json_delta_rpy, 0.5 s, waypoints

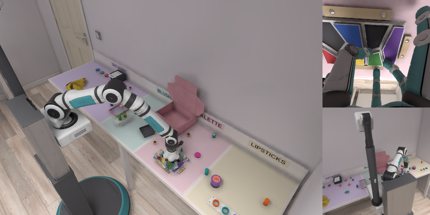R 434 -490 31, -1 0 -100, -77 -63 0, 41, tips 0 -26 146, 104 -34 136, 14 20 146, -19 28 146, -108 -35 133. Base. Camera -183 -1062 1213, 53 55 -65, 71 -70 -2

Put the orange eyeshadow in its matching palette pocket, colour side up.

{"arm": {"position": {"x": 7.4, "y": 17.6, "z": 46.5}, "rotation": {"roll": -3.2, "pitch": -2.7, "yaw": 0.3}, "grip": 0.32, "thumb": {"thumb_x": 0.0, "thumb_y": -6.9, "thumb_z": 0.6}, "index": {"index_x": 8.4, "index_y": -2.6, "index_z": -6.2}, "middle": {"middle_x": 6.0, "middle_y": 7.0, "middle_z": 1.0}, "ring": {"ring_x": 0.5, "ring_y": -1.6, "ring_z": 0.5}, "little": {"little_x": -5.2, "little_y": -1.9, "little_z": -3.5}}, "base": {"forward": 0.0, "left": -0.1, "turn_left": 0.0}}
